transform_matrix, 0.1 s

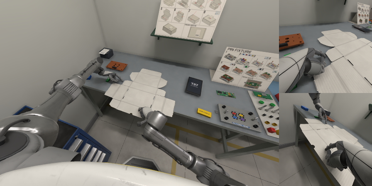R 432 44 805, -5 16 -99, 95 32 0, 0, tips 27 86 102, 31 119 131, 5 44 71, -10 41 64. L 714 329 819, -41 -45 -79, -88 42 21, 0, tips 27 -86 101, 31 -118 131, 6 -43 70, -11 -41 64. Base. Head 10 50. Camera 131 15 1457, 63 11 -77, 17 -99 0
right matrix: -0.316 0.947 -0.055 0.432 0.934 0.321 0.157 0.044 0.166 -0.002 -0.986 0.805; gripper: 0.000; thumb: 0.027 0.086 0.102; index: 0.031 0.119 0.131; middle: 0.005 0.044 0.071; ring: -0.010 0.041 0.064
left matrix: -0.240 -0.880 -0.410 0.714 -0.783 0.425 -0.454 0.329 0.574 0.212 -0.791 0.819; gripper: 0.000; thumb: 0.027 -0.086 0.101; index: 0.031 -0.118 0.131; middle: 0.006 -0.043 0.070; ring: -0.011 -0.041 0.064
base: 0.000 0.000 0.000
head: 0.169 0.880

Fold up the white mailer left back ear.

right matrix: -0.316 0.947 -0.055 0.431 0.933 0.321 0.163 0.045 0.172 0.000 -0.985 0.785; index: 0.031 0.118 0.131; middle: 0.006 0.044 0.070
left matrix: -0.239 -0.880 -0.409 0.712 -0.784 0.424 -0.454 0.320 0.573 0.212 -0.791 0.819; thumb: 0.027 -0.085 0.102; middle: 0.006 -0.043 0.069
head: 0.171 0.879
